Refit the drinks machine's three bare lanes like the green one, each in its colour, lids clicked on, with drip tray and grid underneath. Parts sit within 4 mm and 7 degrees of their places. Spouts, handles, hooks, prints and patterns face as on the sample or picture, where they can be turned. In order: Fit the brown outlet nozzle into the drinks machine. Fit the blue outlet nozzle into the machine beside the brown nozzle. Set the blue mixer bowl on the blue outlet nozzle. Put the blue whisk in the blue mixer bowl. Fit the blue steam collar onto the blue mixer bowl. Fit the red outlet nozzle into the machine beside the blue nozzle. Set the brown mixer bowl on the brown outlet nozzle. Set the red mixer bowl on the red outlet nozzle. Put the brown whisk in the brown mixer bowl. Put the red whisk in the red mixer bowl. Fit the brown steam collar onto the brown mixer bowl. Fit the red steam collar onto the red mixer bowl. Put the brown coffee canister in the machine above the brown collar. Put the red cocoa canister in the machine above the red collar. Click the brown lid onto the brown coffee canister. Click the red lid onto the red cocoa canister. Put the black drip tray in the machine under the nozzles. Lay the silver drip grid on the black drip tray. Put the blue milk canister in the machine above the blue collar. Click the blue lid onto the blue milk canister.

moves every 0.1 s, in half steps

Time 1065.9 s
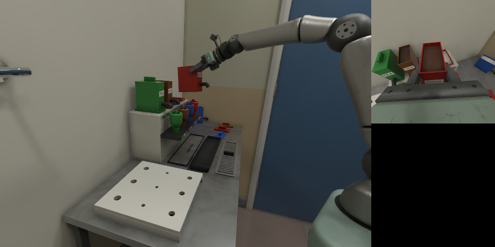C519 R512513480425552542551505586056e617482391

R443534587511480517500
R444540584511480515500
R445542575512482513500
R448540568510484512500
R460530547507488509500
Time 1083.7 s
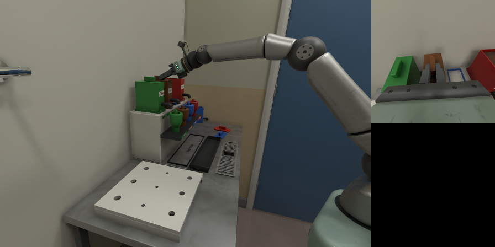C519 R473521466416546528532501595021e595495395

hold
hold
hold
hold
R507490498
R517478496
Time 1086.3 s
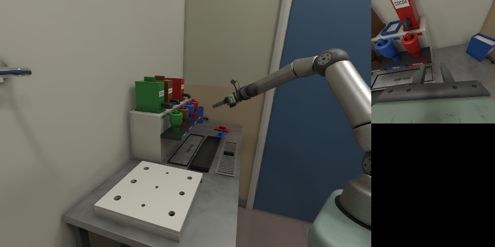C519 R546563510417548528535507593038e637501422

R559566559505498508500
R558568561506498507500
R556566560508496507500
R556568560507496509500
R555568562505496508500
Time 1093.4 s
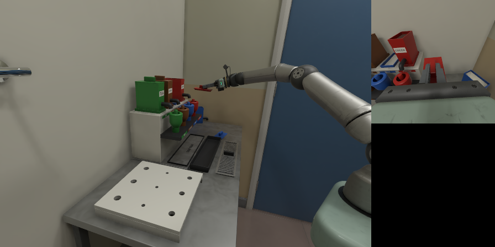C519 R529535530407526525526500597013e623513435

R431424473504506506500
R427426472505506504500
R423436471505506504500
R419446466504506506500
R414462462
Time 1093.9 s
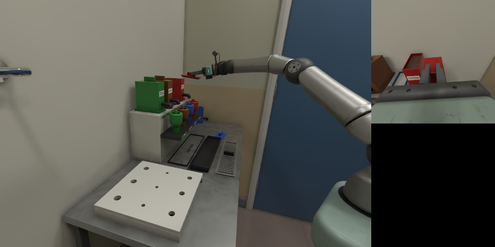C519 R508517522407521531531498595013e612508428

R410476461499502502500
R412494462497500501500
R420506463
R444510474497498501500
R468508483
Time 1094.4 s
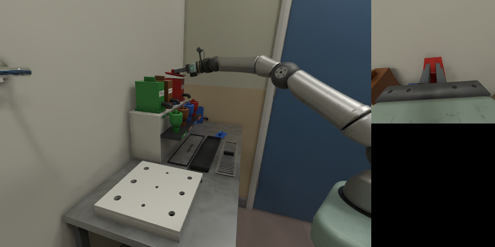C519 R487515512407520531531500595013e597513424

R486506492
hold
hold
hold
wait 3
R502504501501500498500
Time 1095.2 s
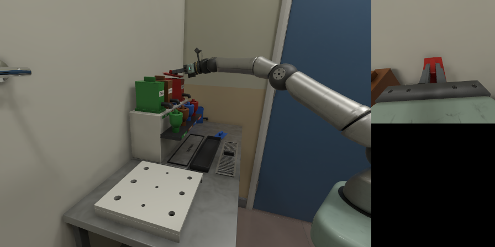C519 R485516512407520530531500595013e596514424

R501506503500498496500
R501508503
R498512499
R500510500
R502508501
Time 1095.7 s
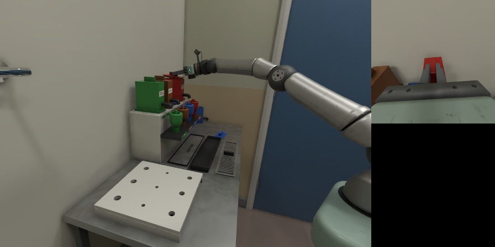C519 R485519512407522529530500595013e596515424

R504508500499500497500
R508506497498500495500
R504508500497500490500
R500508500498500489500
R496508499498500489500
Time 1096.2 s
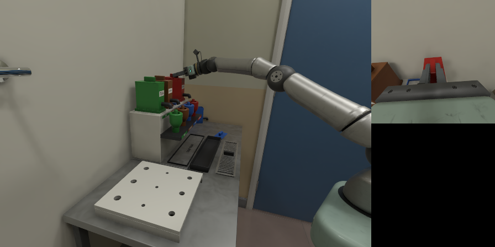C519 R486521512409529529530499595013e595515424

R498506499497500492500
R497514501
R500526500
R500542500
R498558499500500496500
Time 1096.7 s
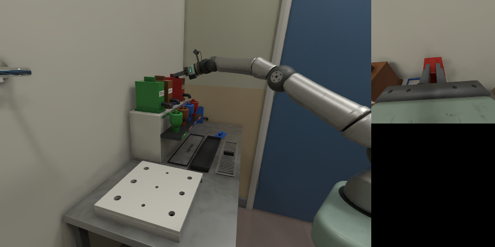C519 R486521512409529530531499595014e594515424

R496572500
R496578500
R497580501
R497578501
R496568499
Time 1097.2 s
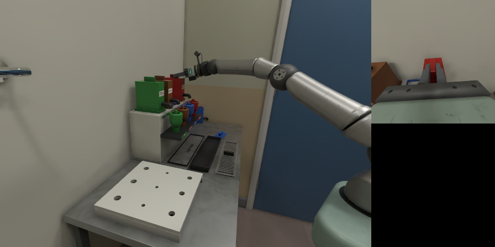C519 R486521512408525530531499595014e596514424

R496554499
R496532500
R497510501
R498496499
R501486498
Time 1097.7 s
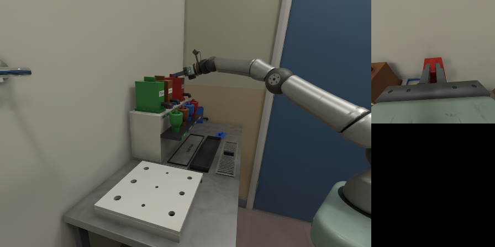C519 R485521512409530529530500595013e593517424

R503484497
hold
hold
hold
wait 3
R505498498
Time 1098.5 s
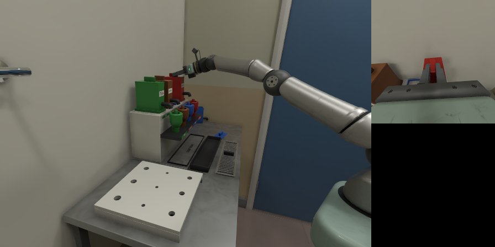C519 R485520512410532529531499595013e592519424

R505502498
R505506498
R504504500
R504502500
R504502500499500497514
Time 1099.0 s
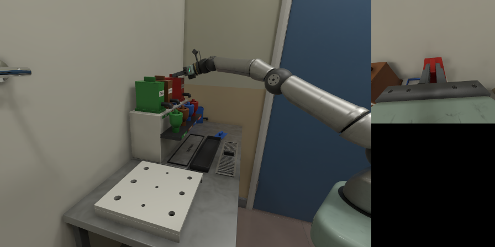C519 R485521512410531529531499595013e593518424

hold
hold
hold
hold
hold
R510490497
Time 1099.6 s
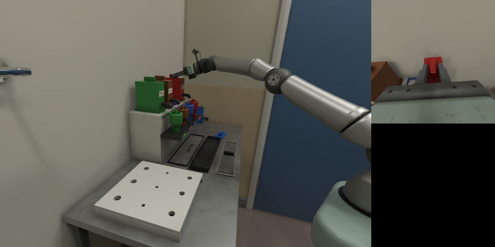C519 R486521512410532529531499595027e593518424

R520480493
R536464484498502499500
R545458472496504499486e542408463
R550464448490512494500e546388436
R549482429483520489500e541384415
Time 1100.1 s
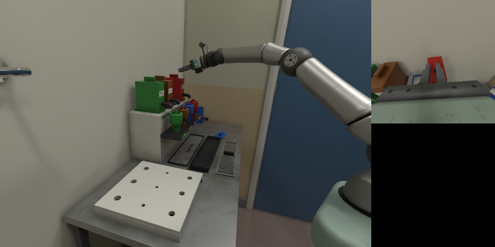C519 R494513507411534531533501594013e603497415

R548490415479522488500
R548498415477524487500
R546506415476526484500
R543512411476526484500
R541520411478526485500
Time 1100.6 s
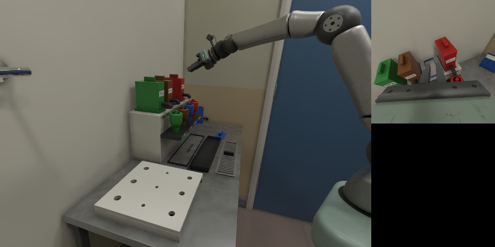C519 R508512481426552542556515581013e610474388

R539532410479528483500
R535544410480528484500
R529554413480526484500
R526562416482524485500
R522568416485524483500
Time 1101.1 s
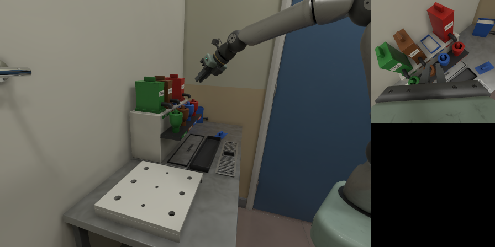C519 R518524457445569547577520561013e613467367

R520574420485526483500
R521576424484528485500
R520580431488530487500
R520584437490532488500
R518590443492534488500
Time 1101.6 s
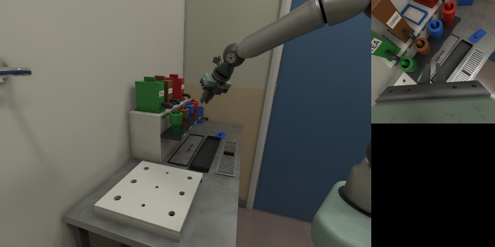C519 R523543439465580549591515539013e609467356

R517592451494536489500e443522454
R514592458495536492500
R512592464497536492500
R513594471499536491500
R510594474501536492500
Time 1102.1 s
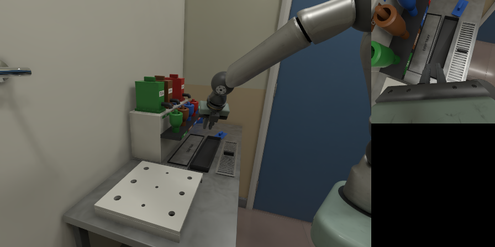C519 R527568427490584553599508506013e591476345

R511594476502536494500
R511592476500534494500
R509586478500532494500
R508576479500530494500
R506556483501522496500
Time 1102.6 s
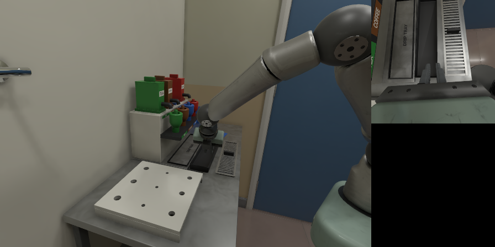C519 R530593421513583554597502474013e572493337

R505534491501512498500
R501516496501506498500
hold
hold
hold
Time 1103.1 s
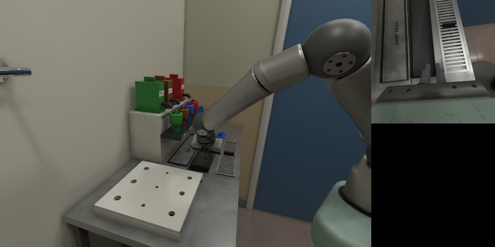C519 R531600419520583553594500465013e569497336

hold
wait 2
R503508499
R503518499500498500500
R504532501
R504540501
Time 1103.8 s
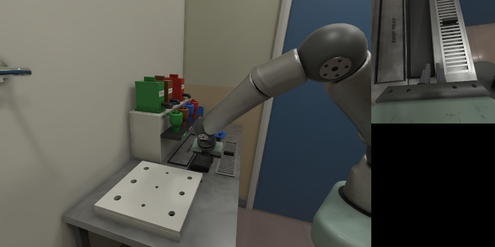C519 R531604419519583553594500466013e568499336

R502540501
R501532498
R498518495
R495508490
hold
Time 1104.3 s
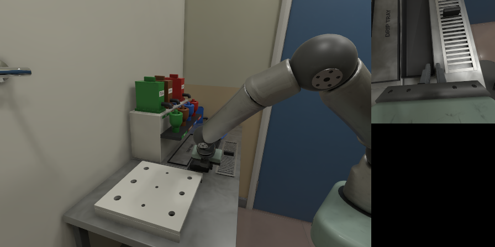C519 R531611418519583553594500466013e565503335

R499500497498498499500
R500500500498498499487
R500500500500500500500
hold
hold
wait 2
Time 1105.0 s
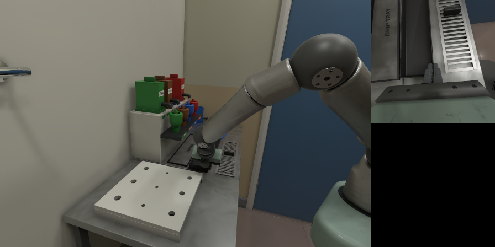C519 R531611417519583553594500467002e565503335

R500486500
R503468503
R510444519500498500500
R514428535501494498500
R524418550500492496500
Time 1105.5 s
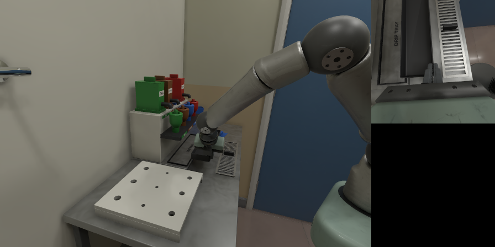C519 R533598423518584552595498470002e570495338

R527416558498492495500
R529416563498492495500
R529416563498492495500
R529416563498492495500
R529416565497492497500
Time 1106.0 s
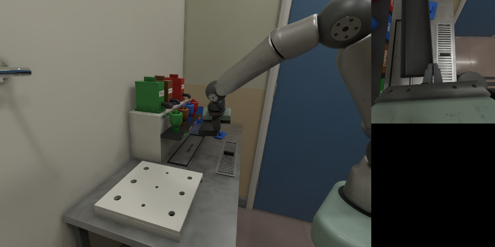C519 R541575440517585549597493478002e582482350

R528416562497490497500
R529416563498490495500
R533420564500490494500
R539424566502490494500
R547428567501486496500
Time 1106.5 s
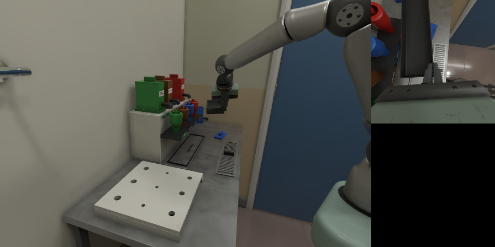C519 R550555455516586549599489487002e593475360

R555438568502484494500
R563448569506482496500
R570460570508480495500
R579472569510478495500
R583486564512476496500
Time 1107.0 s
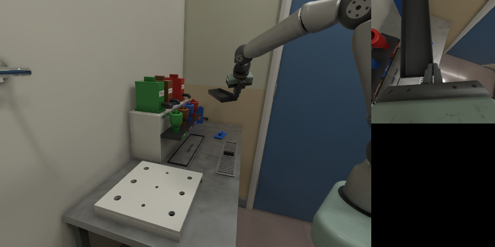C519 R568542474510583554599484506002e605469367

R588498560512474496500
R590508556515474495500
R591516554515474495500
R587522553515474495500
R585526556518474492500
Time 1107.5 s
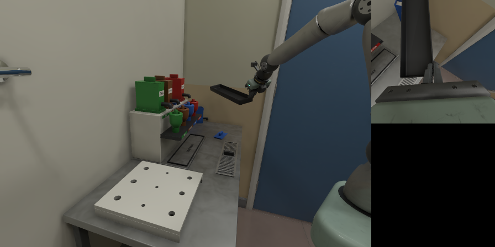C519 R594546492496575566592477531002e618466372

R580528559521474491500
R566526556520478488500
R557526552518482488500
R549526551520482486500
R553528557524480483500
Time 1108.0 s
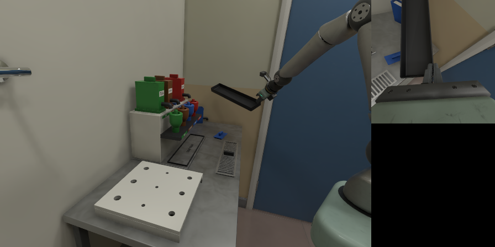C519 R610553505490564576581461543002e627468384

R547530561524480481500e538520562
R543530561524482481500
R539528560525484480500
R529528558526484478500
R525528559526484478500
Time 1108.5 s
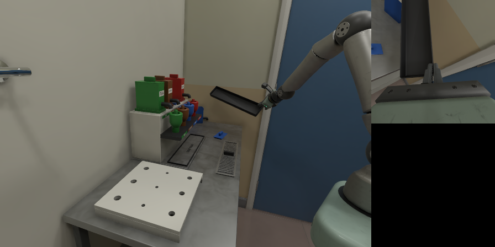C519 R621562523486546588560434544002e633475401

R523528558526484478500
R519526557526486478500
R515528555528488478500
R513528554528488478500
R513528554526486478500
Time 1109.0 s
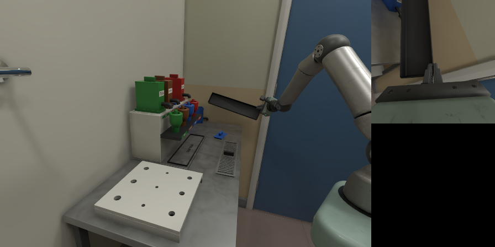C519 R625570539481527594537413533002e631488418

R513526554526486478500
R511526554528488478500
R510526553528488478500
R510526553528488478500
R512526552525488480500
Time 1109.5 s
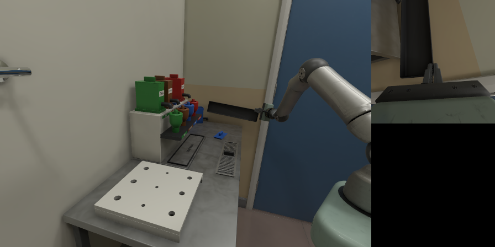C519 R628577554473509596513402513002e630507433

R509526549524488481500
R508520540521490485500
R505514526515494489500
R502506511508498495500
R502502505
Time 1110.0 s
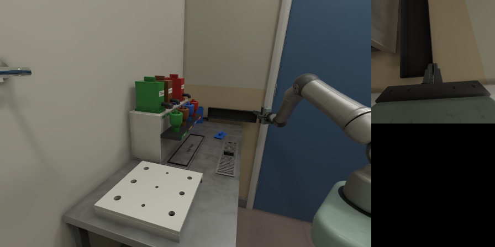C519 R630582562467500595501400500002e632522440

hold
R500498500501500503500
hold
hold
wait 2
R489500500
